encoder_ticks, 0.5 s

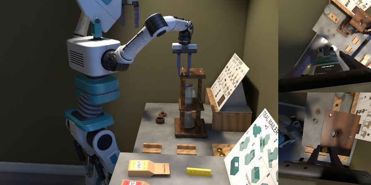R joints -11 130 15 106 129 -80 155, 389 -373 1107, 0 0 -100, 74 -67 0, 39. L joints 156 5 -104 67 -26 110 -115, 303 4 1351, 0 0 -100, 0 -100 0, 128. Torso joints 381. Base. Camera -721 -1444 1555, 56 75 -34, 79 -61 -3
1925,3531,2220,3258,3512,1135,3806,39,3824,2108,870,2806,1750,3303,745,128,381,0,0,2048

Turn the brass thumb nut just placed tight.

1887,3465,2307,3259,3454,1076,3347,39,3825,2108,870,2806,1750,3303,745,128,381,0,0,2048
